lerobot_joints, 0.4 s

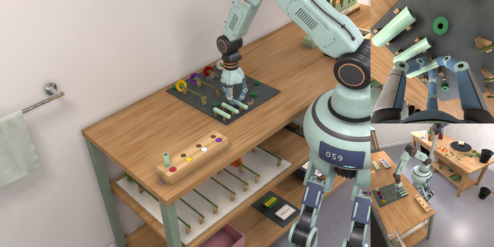R joints 98 44 109 16 32 57, -97 -463 29, 2 5 -100, -98 -19 -3, 19, tips 0 -18 147, 15 9 148, -15 9 148. Torso joints 273. Base. Camera 1223 197 1001, -67 -46 -59, -51 86 -10
{"j1.pos": 98.4, "j2.pos": 44.2, "j3.pos": 108.7, "j4.pos": 16.3, "j5.pos": 32.1, "j6.pos": 56.6, "grip.pos": 14, "thumb_x.pos": 0.0, "thumb_y.pos": -17.6, "thumb_z.pos": 147.3, "index_x.pos": 15.3, "index_y.pos": 9.1, "index_z.pos": 147.8, "middle_x.pos": -15.3, "middle_y.pos": 9.1, "middle_z.pos": 147.6, "t1.pos": 273.4, "forward.pos": 0.0, "left.pos": 0.0, "turn_left.pos": 0.0}

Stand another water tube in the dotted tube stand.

{"j1.pos": 98.4, "j2.pos": 43.9, "j3.pos": 108.7, "j4.pos": 16.1, "j5.pos": 32.4, "j6.pos": 56.7, "grip.pos": 1, "thumb_x.pos": 0.0, "thumb_y.pos": -6.7, "thumb_z.pos": 140.8, "index_x.pos": 1.7, "index_y.pos": 0.6, "index_z.pos": 139.4, "middle_x.pos": -1.1, "middle_y.pos": 0.8, "middle_z.pos": 138.7, "t1.pos": 273.4, "forward.pos": 0.0, "left.pos": 0.1, "turn_left.pos": 0.0}
